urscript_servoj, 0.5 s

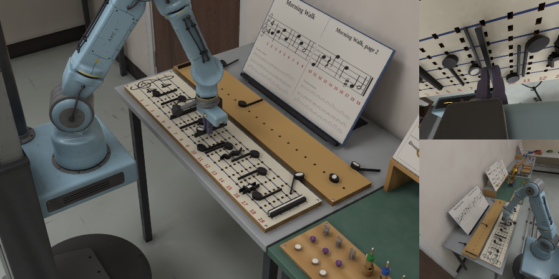R joints 23 27 3 132 -11 24 -21, 410 -128 33, 0 -1 -100, 0 -100 1, 6. Torso joints 434. Base. Camera -312 -1283 1038, 42 67 -61, 84 -54 -1
servoj([0.3943, 0.4738, 0.0575, 2.2992, -0.1988, 0.4257, -0.3624])
rq_move(234)
set_torso([0.434])
set_base([0.000, 0.000, 0.0000])

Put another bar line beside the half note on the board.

servoj([0.4030, 0.4838, 0.0579, 2.3017, -0.1964, 0.4114, -0.3656])
rq_move(255)
set_base([0.000, 0.000, -0.0001])
